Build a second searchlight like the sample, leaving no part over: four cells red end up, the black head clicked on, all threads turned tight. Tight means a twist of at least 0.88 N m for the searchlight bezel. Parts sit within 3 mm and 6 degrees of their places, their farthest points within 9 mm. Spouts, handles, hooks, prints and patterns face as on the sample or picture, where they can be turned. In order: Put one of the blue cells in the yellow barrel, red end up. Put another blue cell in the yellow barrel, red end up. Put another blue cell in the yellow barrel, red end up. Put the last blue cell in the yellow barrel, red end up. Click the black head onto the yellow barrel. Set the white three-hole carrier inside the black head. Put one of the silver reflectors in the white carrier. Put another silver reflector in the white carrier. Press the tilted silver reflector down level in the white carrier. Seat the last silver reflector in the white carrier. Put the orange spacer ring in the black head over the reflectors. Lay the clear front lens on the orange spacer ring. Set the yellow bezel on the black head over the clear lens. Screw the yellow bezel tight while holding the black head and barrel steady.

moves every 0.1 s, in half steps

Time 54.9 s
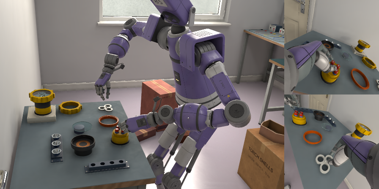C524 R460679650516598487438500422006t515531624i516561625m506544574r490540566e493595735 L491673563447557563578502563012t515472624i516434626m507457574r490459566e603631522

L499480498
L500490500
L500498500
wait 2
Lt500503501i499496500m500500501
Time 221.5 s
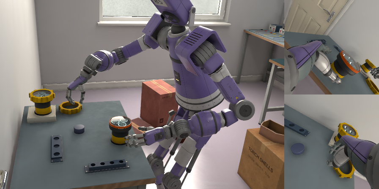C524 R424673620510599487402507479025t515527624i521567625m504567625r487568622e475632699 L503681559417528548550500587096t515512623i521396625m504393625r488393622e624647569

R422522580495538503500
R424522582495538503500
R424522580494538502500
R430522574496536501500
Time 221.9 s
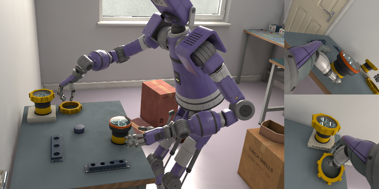C524 R407678637505598481400506506025t515527624i521567625m504567625r487568622e477631704 L503681559417528548550500587096t515512623i521396625m504393625r488393622e624647569

R440518563496530501500
R456512545497522503500
R472508528499514502500e496494501
R488504511
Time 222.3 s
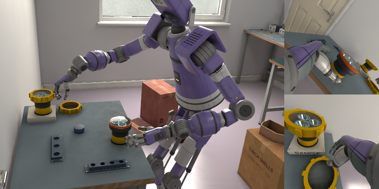C524 R399680645501598479402506519025t515527624i521567625m504567625r487568622e477630704 L503681559417528548550500587096t515512623i521396625m504393625r488393622e624647569

R497500503500502500500
hold
hold
R500500500
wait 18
R499504498
R499508498
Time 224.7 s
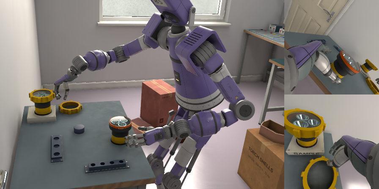C524 R399680645501598479402506520025t515527624i521567625m504567625r487568622e477630704 L503681559417528548550500587096t515512623i521396625m504393625r488393622e624647569

R501516496
R501520496501502502500
R503526495
R501526496500502500500
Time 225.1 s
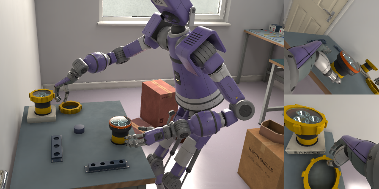C524 R399684644500598479402505521025t515527624i521567625m504567625r487568622e477632703 L503681559417528548550500587096t515512623i521396625m504393625r488393622e624647569

R501524496
R499518498t500503500i500498500m500498500r500497500
R500512500t500505500i500496500m500496500r500495500
R501508502i500496500m500496500r500495500
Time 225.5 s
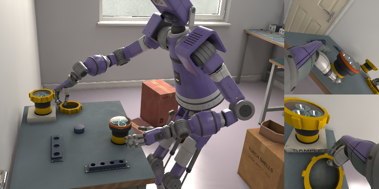C524 R399688644501598479403505522023t515528624i521566625m504566625r487566622e478633701 L503681559417528548550500587096t515512623i521396625m504393625r488393622e624647569

Rt500504500i500496500m500496500r500495500
Rt500504500i500496500m500496500r500495500
Rt500504500i500496500m500496500r500495500
Rt500504500i500495500m500496500r500495500
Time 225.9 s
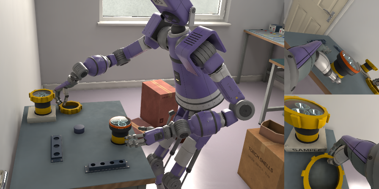C524 R399689644500598479403505522013t515533624i521561625m504561625r487560622e478634701 L503681559417528548550500587096t515512623i521396625m504393625r488393622e624647569

Rt500499500i500495500m500495500r500499500
Ri500495500
Ri499500500m500495500r500501500
Ri500501500m500495500
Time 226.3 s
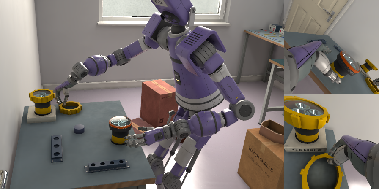C524 R399689644500598479403505522009t515532625i521556626m504556625r487558622e478634701 L503681559417528548550500587096t515512623i521396625m504393625r488393622e624647569

Rm500495500
Rt501512497i500493498m500498499r500498499
Rt502523492i499487495m500497497r501497499
Rt503531487i499483493m500494495r501496498
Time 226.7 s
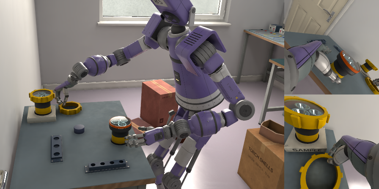C524 R399689644500598479403505522006t515533624i521555625m504554626r487558622e478634701 L503681559417528548550500587096t515512623i521396625m504393625r488393622e624647569

Rt503527488m500492495
Rt502525489
Rt501518494i498488496m501494497r500499500
Rt500518493
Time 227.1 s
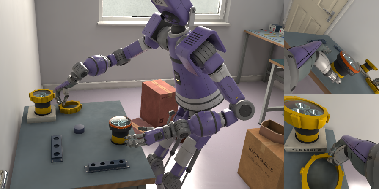C524 R399689644500598479403505522004t516536624i523555625m503554625r488557621e478634701 L503681559417528548550500587096t515512623i521396625m504393625r488393622e624647569

Rt501519493i497488495m501493497
Rt501520492r500498499
hold
Ri499487495
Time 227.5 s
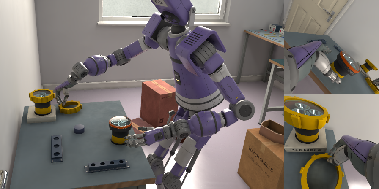C524 R399689644500598479403505522004t516536624i521555625m504554625r488557621e478634701 L503681559417528548550500587096t515512623i521396625m504393625r488393622e624647569

hold
Rr500499500
hold
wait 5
Rt500520492i499487494r500498499
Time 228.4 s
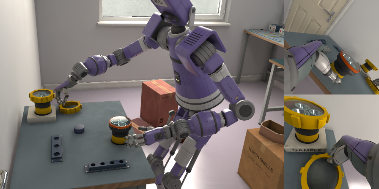C524 R399689644500598479403505522004t516536624i521555626m504554625r488557621e478634701 L503681559417528548550500587096t515512623i521396625m504393625r488393622e624647569

hold
hold
hold
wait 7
Rt499520493
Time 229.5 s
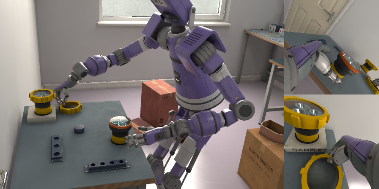C524 R399689644500598479403505522004t516535624i522554625m504554625r487556621e478634701 L503681559417528548550500587096t515512623i521396625m504393625r488393622e624647569

hold
hold
hold
hold
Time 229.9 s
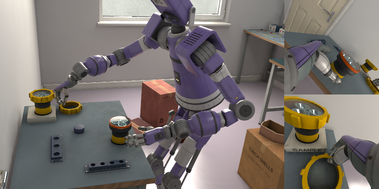C524 R399689644500598479403505522004t515535624i522554625m504554625r487556621e478634701 L503681559417528548550500587096t515512623i521396625m504393625r488393622e624647569

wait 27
Rm501493496
hold
Rt501521491
hold
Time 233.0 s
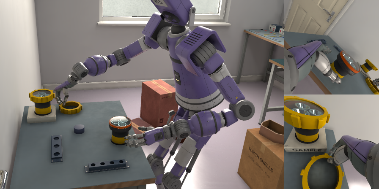C524 R399689644500598479403505522004t515535624i522554625m504554625r487557621e478634701 L503681559417528548550500587096t515512623i521396625m504393625r488393622e624647569

hold
hold
hold
hold
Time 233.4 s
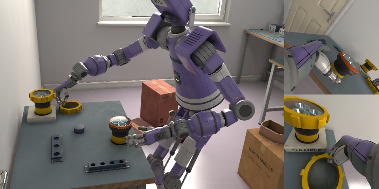C524 R399689644500598479403505522004t515535624i522554625m504554625r487556621e478634701 L503681559417528548550500587096t515512623i521396625m504393625r488393622e624647569

hold
hold
hold
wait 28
Rt501520493
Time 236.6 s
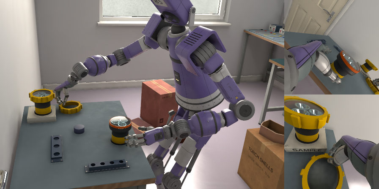C524 R399689644500598479403505522004t515535624i522554625m504554625r487556621e478634701 L503681559417528548550500587096t515512623i521396625m504393625r488393622e624647569

hold
hold
hold
Rt501519493m500494497
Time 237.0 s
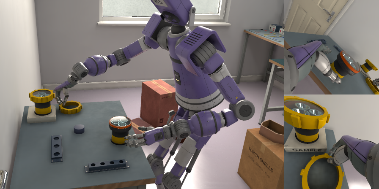C524 R399689644500598479403505522004t515535624i522554625m504554625r487556621e478634701 L503681559417528548550500587096t515512623i521396625m504393625r488393622e624647569

hold
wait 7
Rt501521493m501493497
hold
hold
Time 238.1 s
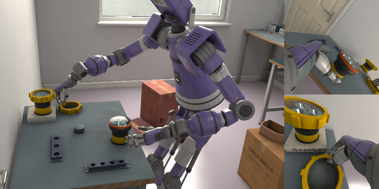C524 R399689644500598479403505522004t515535624i522554625m505554625r487556621e478634701 L503681559417528548550500587096t515512623i521396625m504393625r488393622e624647569

Rt501522492i498487495
hold
hold
hold
hold
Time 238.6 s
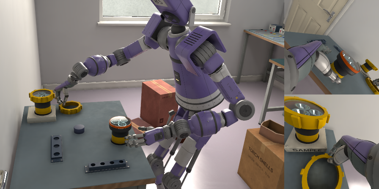C524 R399689644500598479403505522004t515535624i520554625m505554625r487556621e478634701 L503681559417528548550500587096t515512623i521396625m504393625r488393622e624647569

hold
hold
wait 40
R500494500
R501484498
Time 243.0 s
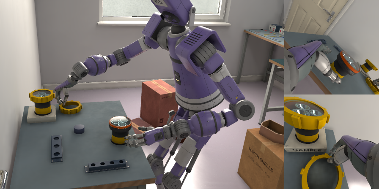C524 R399688644500598479403505522004t515535624i520554625m505554625r487556621e478634701 L503681559417528548550500587096t515512623i521396625m504393625r488393622e624647569

R505468495500498500500
R510456489500494500500
R519446478500488500500
R530444465500482500500
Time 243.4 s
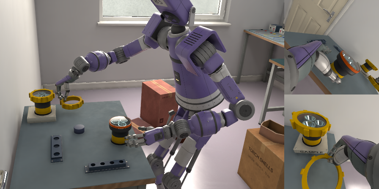C524 R401680641501598479402505517004t515535624i520554625m505554625r487556621e477631703 L503681559417528548550500587096t515512623i521396625m504393625r488393622e624647569

R540446455500476500500
R546450447500474500500
R552458439500472500500
R556464436498470501500t502523491r500499500e490492494
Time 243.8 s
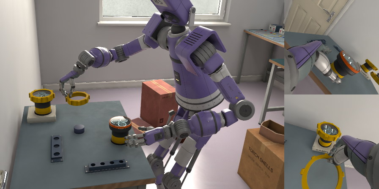C524 R411669631504598480400504499004t515535624i520554625m505554625r487556621e476629704 L503681559417528548550500587096t515512623i521396625m504393625r488393622e624647569

R556470436498472499500i500486494
R558472435499472498500t502525489i500485493m500493496
R559478433500472500500
R559480433500470500500r501498500
